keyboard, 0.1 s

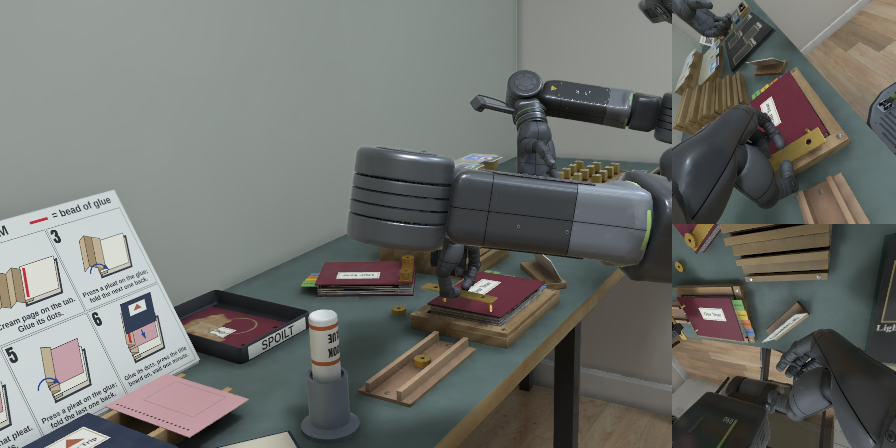R 364 314 1407, 16 12 -98, -14 98 10, 26, tips 16 26 125, 21 67 126, 4 67 125, -12 68 121, -27 69 110. L 159 427 1113, 0 100 0, -58 0 -82, 8, tips 18 -30 107, 18 -62 108, 6 -45 63, -10 -43 56, -22 -41 51. Base. Camera 495, -2 26 96, 100 6 0

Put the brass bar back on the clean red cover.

L> d4 f6 w5 x8
